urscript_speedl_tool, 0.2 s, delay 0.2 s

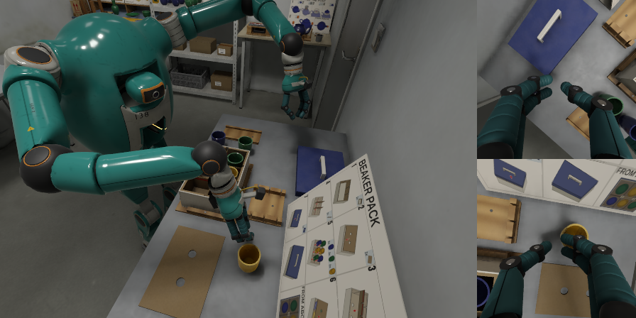R 38 540 333, 36 93 -10, -5 -9 -99, 13, tips 0 -16 146, 12 14 146, -12 14 147. L 227 461 763, 21 95 -23, -90 9 -42, 12, tips 0 15 146, 12 -14 146, -12 -14 147. Base. Camera 645, 2 67 74, 100 -3 0

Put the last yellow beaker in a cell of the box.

speedl(in_tool([-0.001, 0.008, 0.010, 0.00, 0.01, 0.01]), a=5) # right
rq_move(230) # right
set_thumb([0.000, 0.000, 0.000]) # right
set_index([0.000, 0.000, 0.000]) # right
set_middle([0.000, 0.000, 0.000]) # right
speedl(in_tool([0.000, 0.000, 0.000, 0.00, 0.00, 0.00]), a=5) # left
rq_move(230) # left
set_thumb([0.000, 0.000, 0.000]) # left
set_index([0.000, 0.000, 0.000]) # left
set_middle([0.000, 0.000, 0.000]) # left
set_base([0.000, 0.000, 0.00])
